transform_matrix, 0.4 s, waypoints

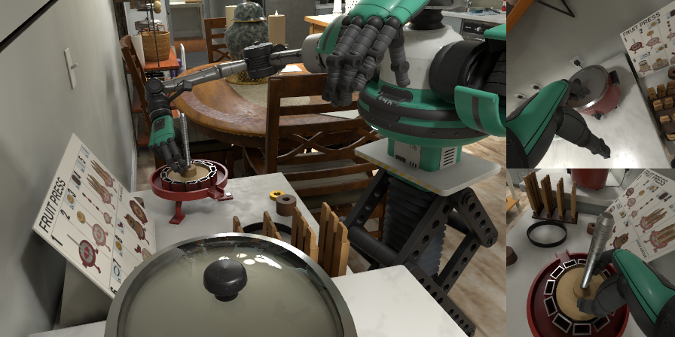R 447 -379 125, -34 25 -91, 57 82 1, 52, tips 15 13 124, 24 80 125, 7 81 125, -10 40 59, -22 40 53. L 407 251 455, 0 0 -100, -100 0 0, 96, tips 15 12 123, 21 -106 124, 4 -106 125, -13 -107 122, -28 -104 102. Base. Camera 790 652 591, -43 -80 -42, -87 49 -3
right matrix: -0.748 0.568 -0.343 0.447 0.510 0.823 0.250 -0.379 0.424 0.013 -0.906 0.125; gripper: 0.052; thumb: 0.015 0.013 0.124; index: 0.024 0.080 0.125; middle: 0.007 0.081 0.125; ring: -0.010 0.040 0.059; little: -0.022 0.040 0.053
left matrix: 0.000 -1.000 0.000 0.407 -1.000 0.000 0.000 0.251 0.000 0.000 -1.000 0.455; gripper: 0.096; thumb: 0.015 0.012 0.123; index: 0.021 -0.106 0.124; middle: 0.004 -0.106 0.125; ring: -0.013 -0.107 0.122; little: -0.028 -0.104 0.102
base: 0.000 0.000 0.000

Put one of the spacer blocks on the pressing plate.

right matrix: -0.733 0.598 -0.324 0.498 0.543 0.802 0.251 -0.412 0.410 0.008 -0.912 0.225; gripper: 0.072; thumb: 0.015 0.004 0.124; index: 0.024 0.090 0.125; middle: 0.007 0.090 0.126; ring: -0.010 0.040 0.064; little: -0.021 0.039 0.059
left matrix: 0.000 -1.000 -0.001 0.407 -1.000 0.000 0.000 0.252 0.000 0.001 -1.000 0.454
